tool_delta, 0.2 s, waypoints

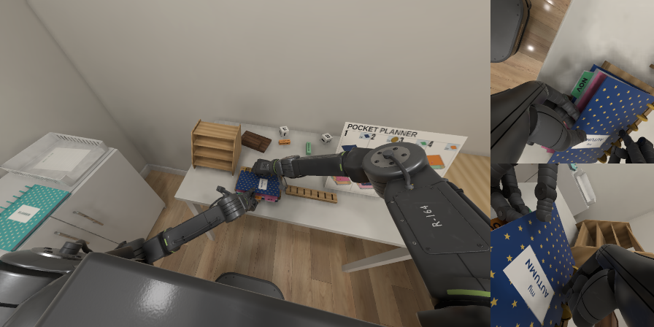R 58 614 433, -7 93 37, -97 -16 21, 0, tips 18 37 67, 14 40 104, 5 36 63, -8 34 55, -19 32 50. L 32 599 334, 52 22 83, 7 -97 22, 10, tips 13 -29 105, 20 -51 105, 6 -51 106, -9 -35 48, -18 -35 44. Base. Camera 1467, 0 78 63, 100 0 0

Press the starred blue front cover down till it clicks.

R502499506500500500500t501500500i499503501m500500500r500500500l500500500 L494490482499500501507t500502500i500497500m500495499r500501505l500501504 B500501500
